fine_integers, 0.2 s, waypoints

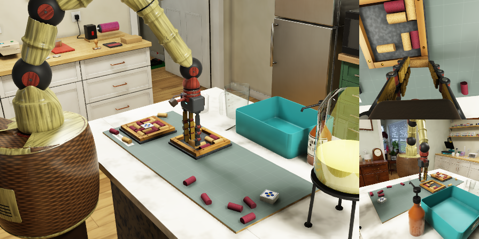R 416 -391 88, -1 0 -100, -44 -90 1, 44. Base. Camera -879 -1191 832, 76 51 -40, 54 -84 -5
41609,-39074,8760,30520,-7144,-194,4414,0,0,0

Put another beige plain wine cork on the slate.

43740,-38438,8367,30840,-6092,-82,4024,-6,-7,2
